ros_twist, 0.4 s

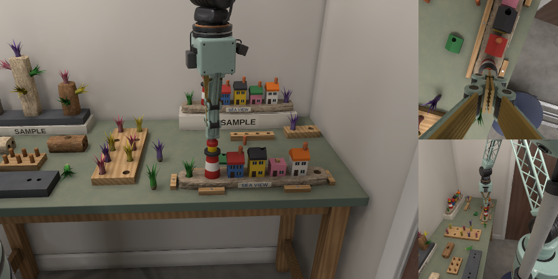R 648 -60 163, 0 0 -100, -60 -80 0, 0. Base. Camera 55 -567 544, 67 58 -46, 66 -76 -1

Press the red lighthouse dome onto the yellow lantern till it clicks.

twist: {linear: {x: 0.000, y: 0.000, z: 0.037}, angular: {x: 0.00, y: 0.00, z: 0.00}}
gripper: {position: 0.000}
cmd_vel: {linear: {x: 0.000, y: 0.000}, angular: {z: 0.000}}
